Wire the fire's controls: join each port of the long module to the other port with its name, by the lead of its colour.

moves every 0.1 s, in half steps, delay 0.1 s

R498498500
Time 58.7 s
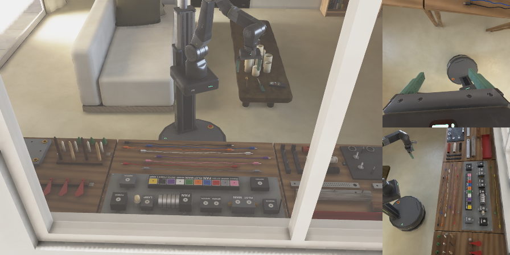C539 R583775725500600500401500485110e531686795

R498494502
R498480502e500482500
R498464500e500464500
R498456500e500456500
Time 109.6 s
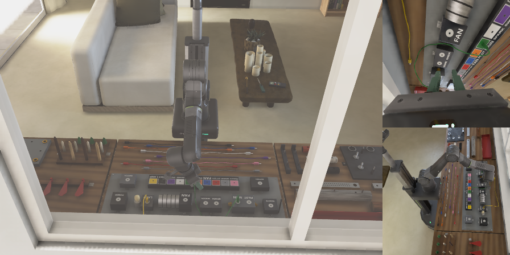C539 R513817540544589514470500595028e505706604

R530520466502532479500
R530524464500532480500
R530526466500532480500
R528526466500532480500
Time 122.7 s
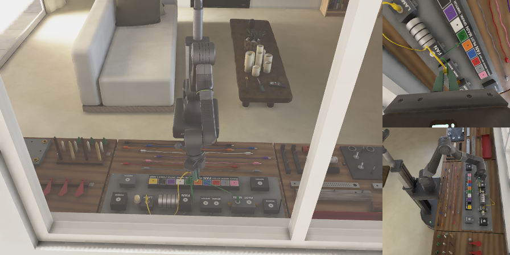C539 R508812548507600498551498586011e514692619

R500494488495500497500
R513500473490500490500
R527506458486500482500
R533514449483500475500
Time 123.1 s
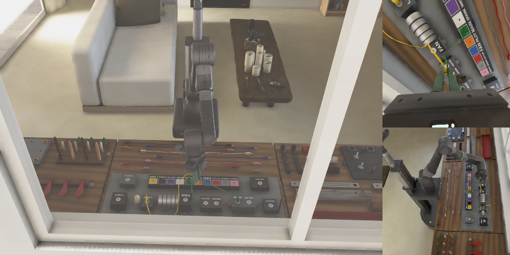C539 R509812545511599494551499586011e513693618

R537520446482498471500
R535524447482498469500
R531530447480500467500
R523538449480500467500
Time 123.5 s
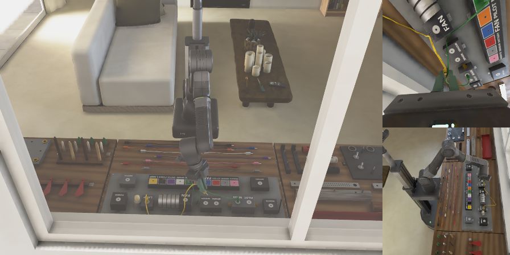C539 R517817533531594482550500587011e511699611

R517542450480500467500
R509548453481500467500
R504552458482500469500
R501556461482498469500
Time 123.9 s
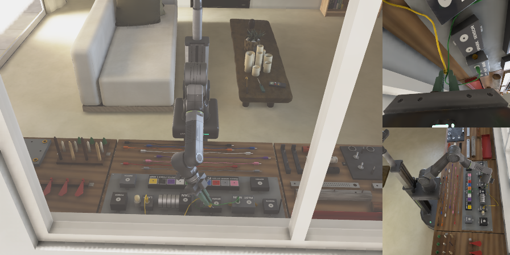C539 R522826521552580470550500587011e505709601

R497558462482498469500
R493560463485500474500
R494558467488500482500
R494554471492500489500
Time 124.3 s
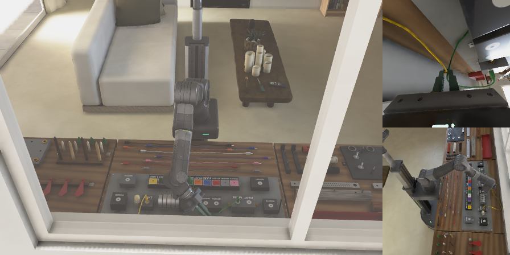C539 R521839512567563462549500587011e496726590

R495548474
R501536482
R504526489
R501516494
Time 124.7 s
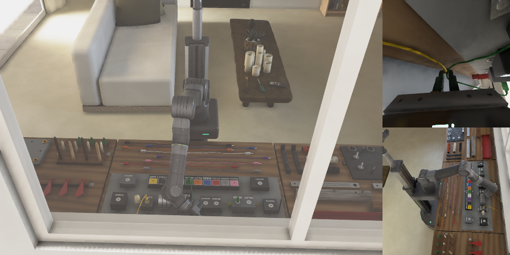C539 R521850507571559461549500587011e494739584

R499508494500502500513
R497504496
hold
hold
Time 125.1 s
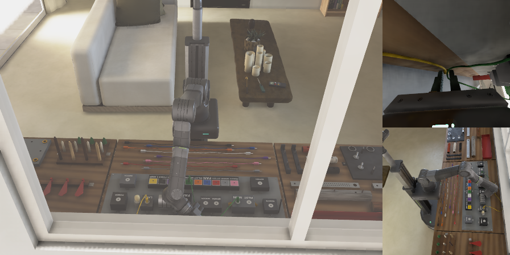C539 R522852505571558460549500587024e494742583

hold
hold
hold
hold
hold
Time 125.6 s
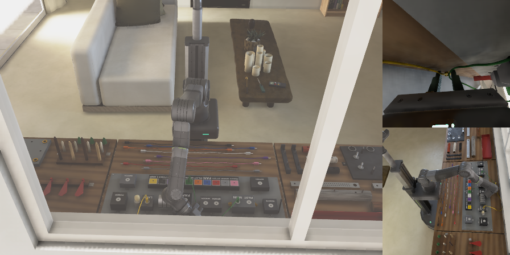C539 R521853505571559460549500587024e494742583

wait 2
R502498502
hold
R500498502
hold
R498496502
R496494503
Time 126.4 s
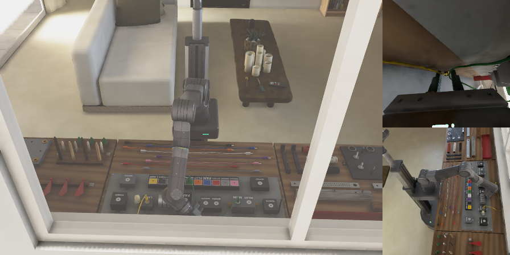C539 R521852505571559460549500587024e494741583

R491492506
R487488509
R484482511
R482476514
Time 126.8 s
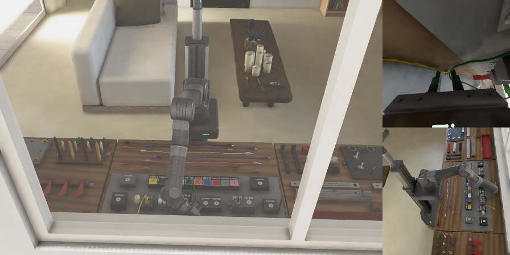C539 R519851507571559460549500587024e493740584

R481474518
R480474524
R481470528500502500500
R484470532500504500500
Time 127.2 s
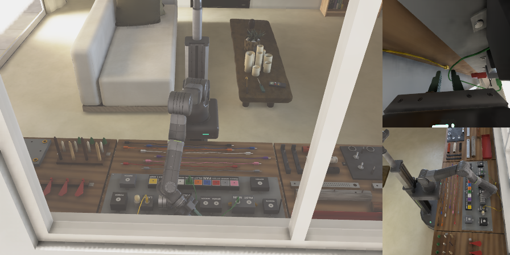C539 R515845511570559460550500587024e490735587

R484470534500504500503
R484472534500504500500
R487476529500504500500
R494482522
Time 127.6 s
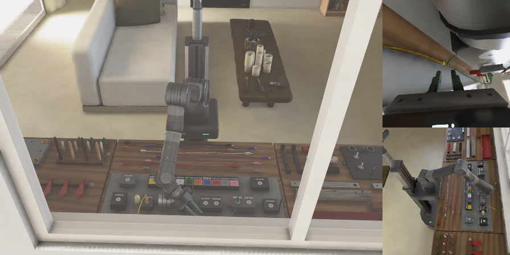C539 R511839517569558457553500585024e488726591

R496490513500502500503
R499494504
R500498502
hold
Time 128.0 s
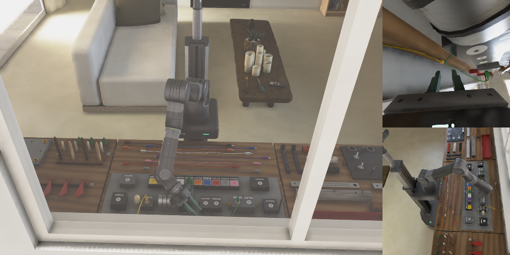C539 R510837519568558456554500584027e487723593

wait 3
R504506491500498500500
R510514478500496500500
R516524464500496500500
R518528458498496500500
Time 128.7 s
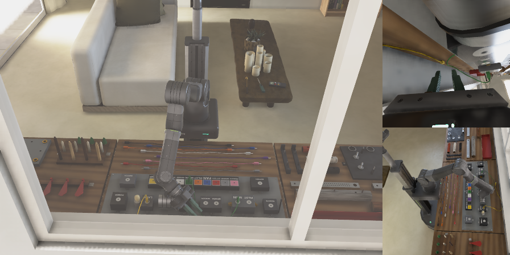C539 R511839517569559458553500585027e488726592

R520530457498494498500
R519530460
R515530471
R513528483498498500500
